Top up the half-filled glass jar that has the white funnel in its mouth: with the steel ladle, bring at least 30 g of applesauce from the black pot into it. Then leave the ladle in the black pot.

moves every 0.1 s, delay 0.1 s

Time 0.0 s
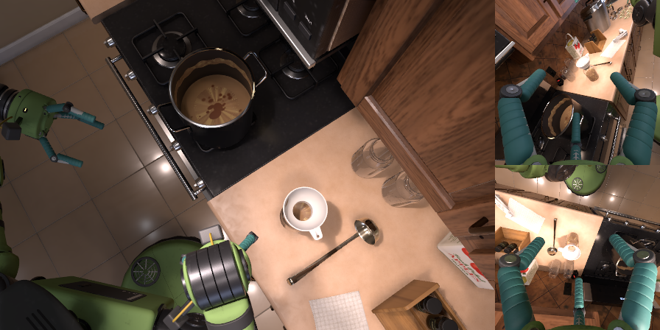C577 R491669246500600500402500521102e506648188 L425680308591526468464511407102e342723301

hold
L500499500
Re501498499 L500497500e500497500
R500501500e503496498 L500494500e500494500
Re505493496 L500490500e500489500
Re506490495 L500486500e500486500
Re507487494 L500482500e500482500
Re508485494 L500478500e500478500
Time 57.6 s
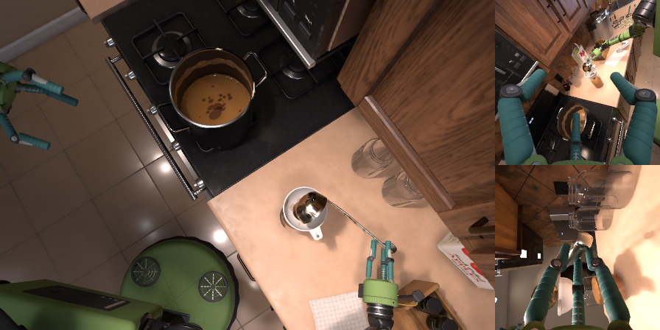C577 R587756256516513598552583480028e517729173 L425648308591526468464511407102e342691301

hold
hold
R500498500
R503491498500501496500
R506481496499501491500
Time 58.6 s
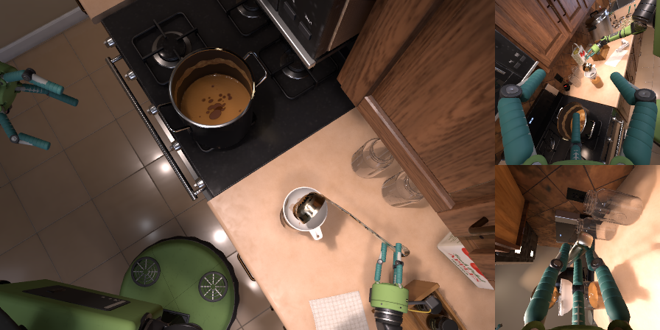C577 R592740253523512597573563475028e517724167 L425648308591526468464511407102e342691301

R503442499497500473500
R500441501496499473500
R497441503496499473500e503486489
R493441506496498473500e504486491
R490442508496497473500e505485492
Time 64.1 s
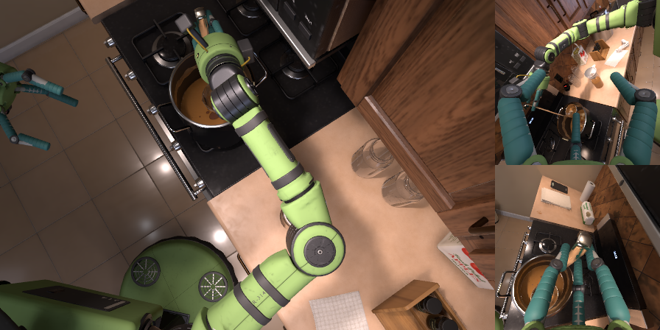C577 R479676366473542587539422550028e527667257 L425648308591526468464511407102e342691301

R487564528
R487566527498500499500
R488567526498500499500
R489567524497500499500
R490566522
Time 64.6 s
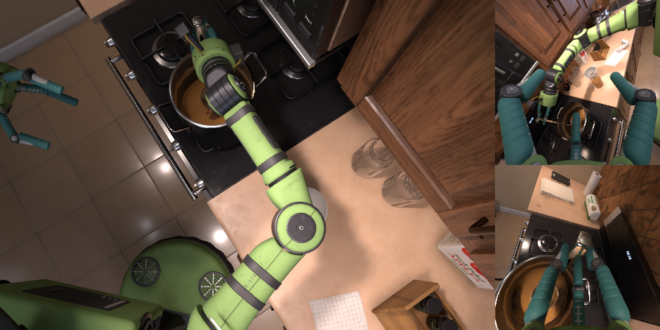C577 R474700376473544586538423552028e521678264 L425648308591526468464511407102e342691301

R491561519497500499500
R493555516
R495547512498500499500e482519512
R496540509e485514509
R497532506499500499500
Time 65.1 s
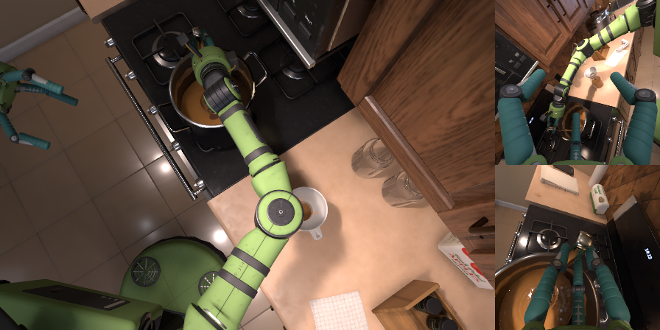C577 R471721382473547584537424554028e514687270 L425648308591526468464511407102e342691301

R498525504499501499500
R499517502
hold
R500503500499500500500
hold
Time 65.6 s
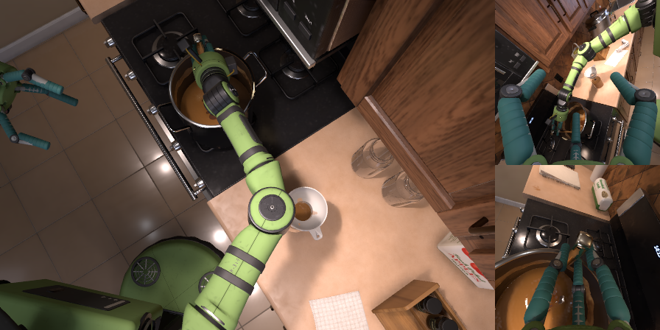C577 R471727383474548584537425554028e511689271 L425648308591526468464511407102e342691301

hold
hold
hold
hold
hold
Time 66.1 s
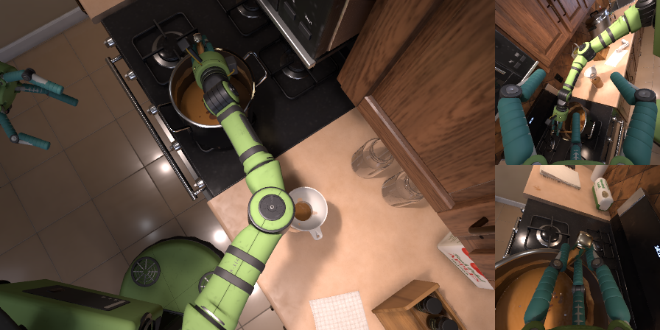C577 R471727383474548584537425555028e511689271 L425648308591526468464511407102e342691301

hold
R500500500500500500512
hold
hold
hold
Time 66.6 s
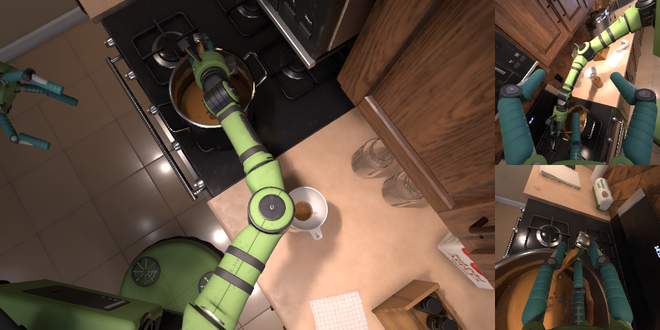C577 R471726383474548584537425554040e511689271 L425648308591526468464511407102e342691301

R500499498
R502495492
R504489483498500499504
R506481471494500498500
R507475462490500497514
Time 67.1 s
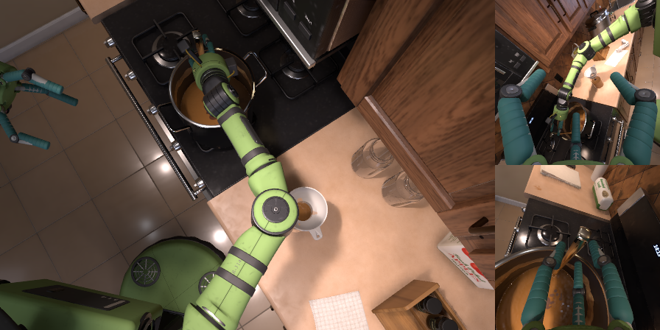C577 R472724380475549583536425556044e515688269 L425648308591526468464511407102e342691301

R506470453484500495500
R505468447480500494514
R503465443478500493500
R501464441479499494509
R500465443482499495500
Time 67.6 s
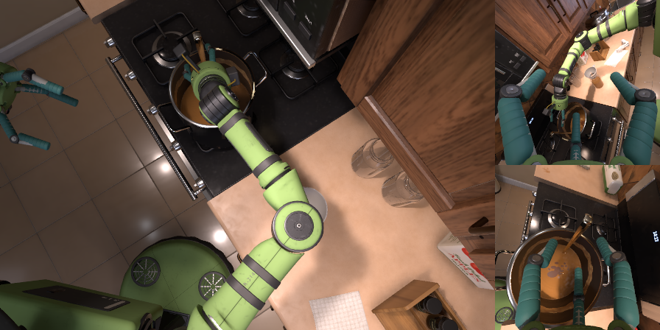C577 R474712361479568571532437570076e523675262 L425648308591526468464511407102e342691301

R500468448486499496504
R500473457
R500479467494500498500
R499487479
hold
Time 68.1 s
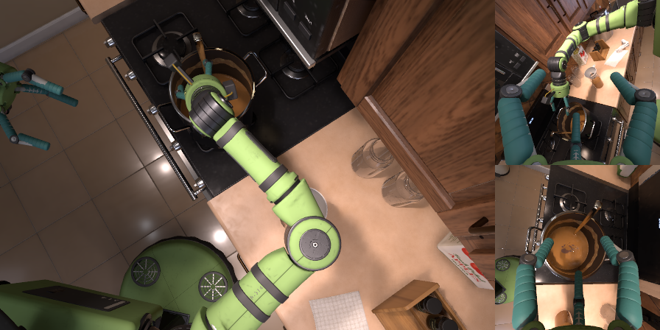C577 R474702345482577562530445578080e528668256 L425648308591526468464511407102e342691301

hold
hold
hold
hold
hold
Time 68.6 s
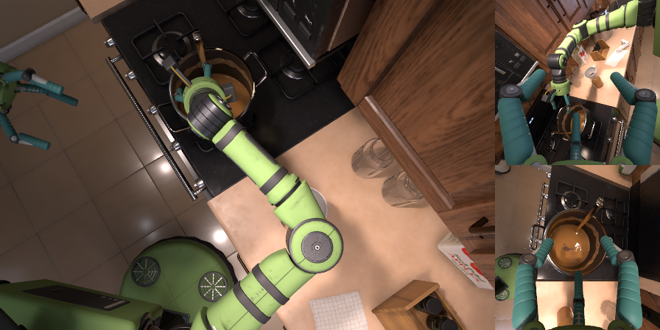C577 R473702345482577561530445578080e528667256 L425648308591526468464511407102e342691301

hold
hold
hold
hold
hold
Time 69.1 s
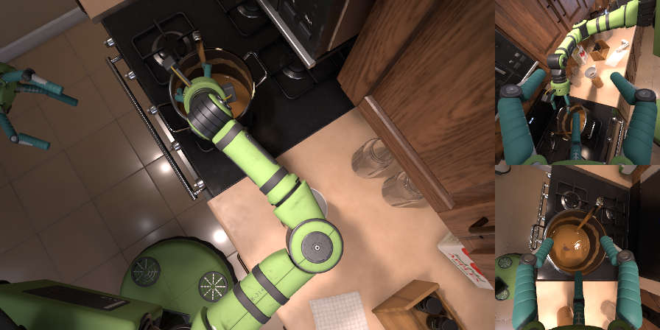C577 R473702345482577561529445578080e528667256 L425648308591526468464511407102e342691301

hold
hold
hold
hold
hold
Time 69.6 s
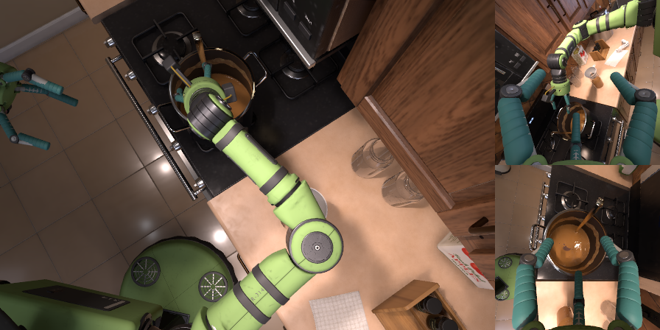C577 R473702344482577561529445578080e528667256 L425648308591526468464511407102e342691301

hold
hold
hold
hold
hold
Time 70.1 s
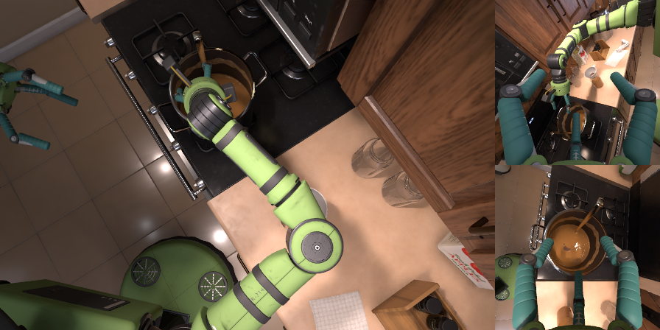C577 R473702344482577561529445578080e528667256 L425648308591526468464511407102e342691301

hold
hold
hold
hold
hold
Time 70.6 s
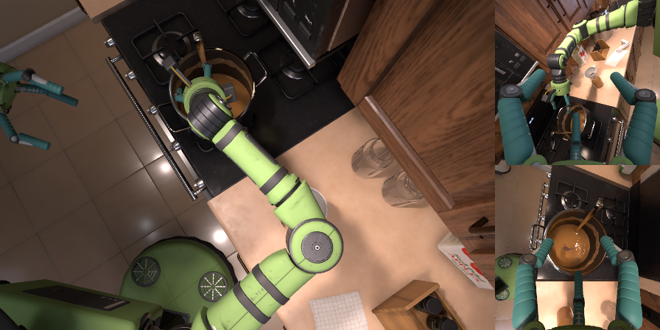C577 R473702344482577561529445578080e528667256 L425648308591526468464511407102e342691301

hold
hold
hold
hold
hold
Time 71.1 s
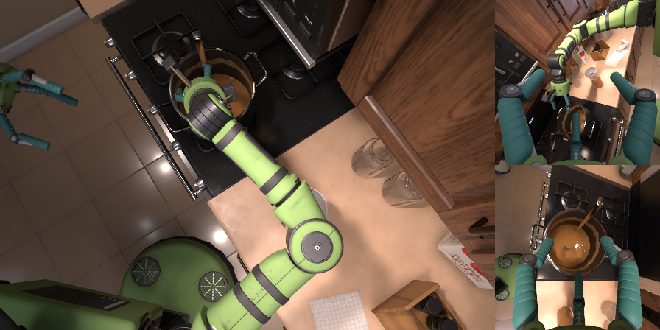C577 R473702344482577561529445578080e528667256 L425648308591526468464511407102e342691301

hold
hold
hold
hold
hold
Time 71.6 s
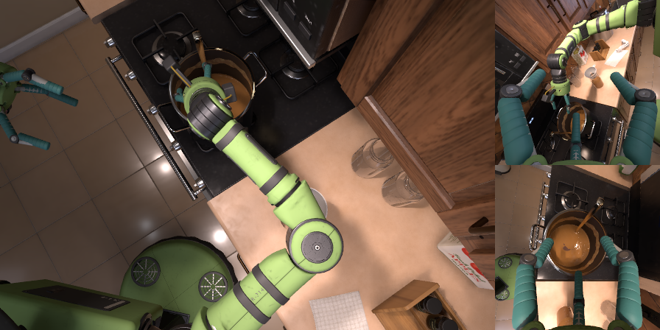C577 R473702344482577561529445578080e528667256 L425648308591526468464511407102e342691301

hold
hold
hold
hold
hold
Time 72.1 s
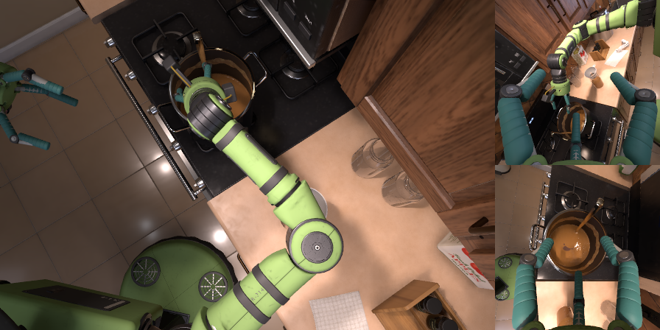C577 R473702344482577561529445578080e528667256 L425648308591526468464511407102e342691301

hold
hold
hold
hold
hold
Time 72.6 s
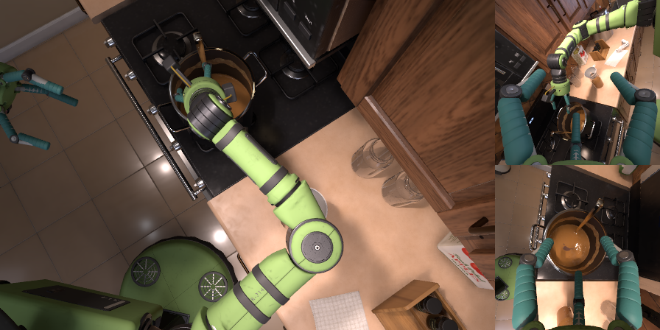C577 R473702344482577561529445578080e528667256 L425648308591526468464511407102e342691301

hold
hold
hold
hold
hold
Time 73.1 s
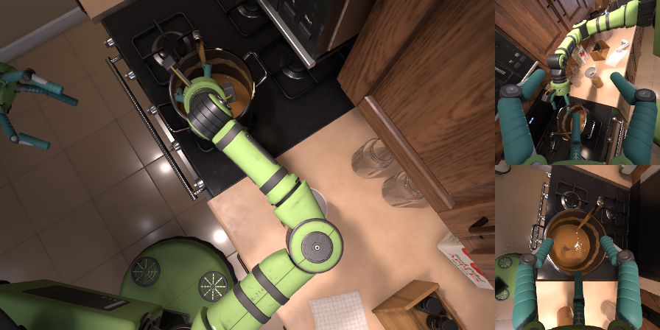C577 R473702344482577561529445578080e528667256 L425648308591526468464511407102e342691301

hold
hold
hold
hold
hold
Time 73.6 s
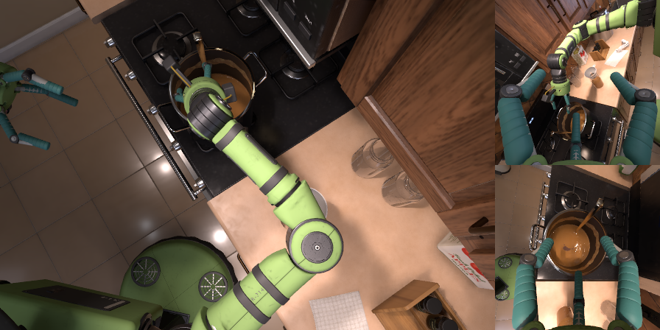C577 R473702344482577561529445578080e528667256 L425648308591526468464511407102e342691301

hold
hold
hold
hold
hold
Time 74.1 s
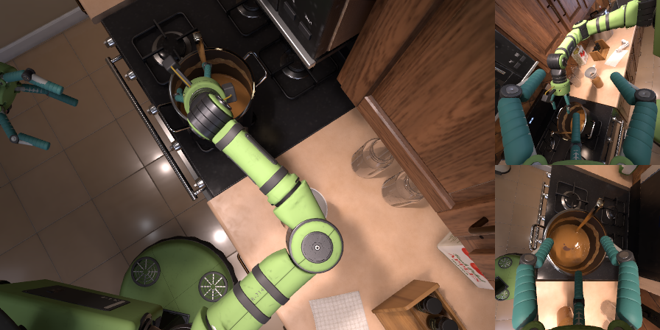C577 R473702344482577561529445578080e528667256 L425648308591526468464511407102e342691301

hold
hold
hold
hold
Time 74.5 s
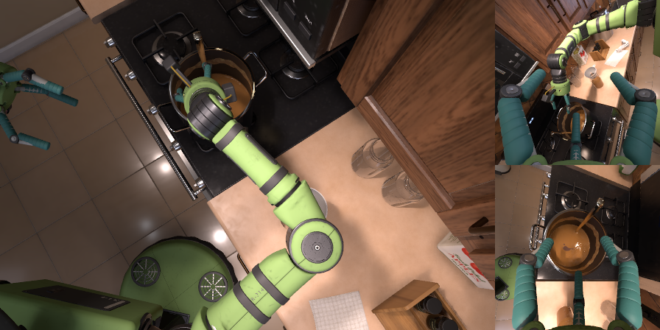C577 R473702344482577561529445578080e528667256 L425648308591526468464511407102e342691301

hold
hold
hold
hold
hold
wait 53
done
